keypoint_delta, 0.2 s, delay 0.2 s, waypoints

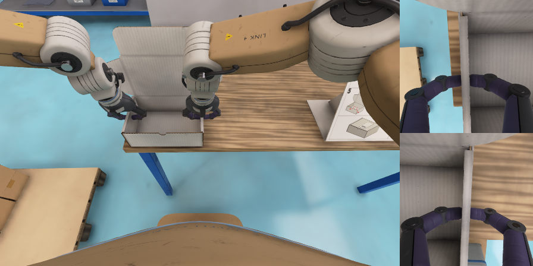R 9 479 363, 0 97 25, 100 -1 1, 4, tips 0 -12 129, 0 9 130. L -227 479 361, 0 97 25, 100 0 1, 5, tips 0 10 129, 0 -11 130. Base. Head 0 57. Camera 534, 0 84 54, 100 0 0

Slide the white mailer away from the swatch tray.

R501506501504499501495499501t500508495i500486492 L502506500494499501503499501t500492495i500514492 B500500500
